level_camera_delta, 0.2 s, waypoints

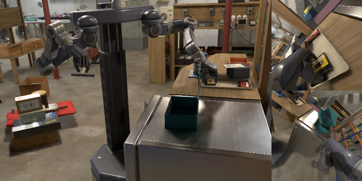R -291 382 1328, 0 100 1, 95 1 -33, 19, tips 15 23 125, 15 70 125, 6 44 74, -10 40 66, -21 40 59. L 440 569 1602, 3 99 14, -97 0 22, 39, tips 15 -9 124, 15 -83 125, 6 -44 71, -10 -40 63, -21 -39 57. Base. Camera 1438, -2 36 93, 100 5 0

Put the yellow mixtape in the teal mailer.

R500500500500500500499t500500500i500500500m500500500r500500500l500500500 L500501500500500500485t501485499i501514499m500500498r500500498l501500498 B500500500
